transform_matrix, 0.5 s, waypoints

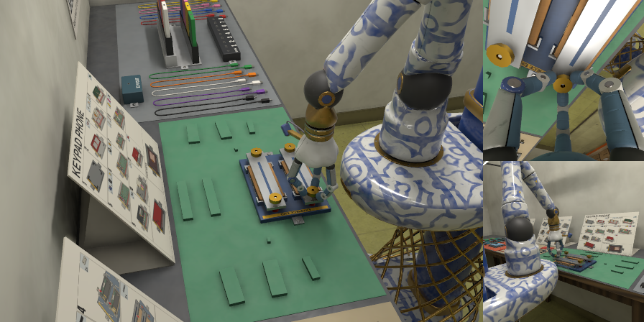R 326 70 54, 0 0 -100, -100 4 0, 24, tips 0 -20 146, 16 10 146, -19 10 146. Base. Camera 662 822 768, -18 -77 -62, -97 23 -1
matrix: -0.037 -0.999 -0.002 0.326 -0.999 0.037 -0.005 0.070 0.005 0.002 -1.000 0.054; gripper: 0.024; thumb: 0.000 -0.020 0.146; index: 0.016 0.010 0.146; middle: -0.019 0.010 0.146
base: 0.000 0.000 0.000

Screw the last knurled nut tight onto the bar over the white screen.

matrix: 0.672 -0.741 -0.008 0.326 -0.741 -0.672 -0.005 0.070 -0.002 0.010 -1.000 0.055; gripper: 0.032; thumb: 0.000 -0.024 0.146; index: 0.020 0.013 0.146; middle: -0.022 0.011 0.146
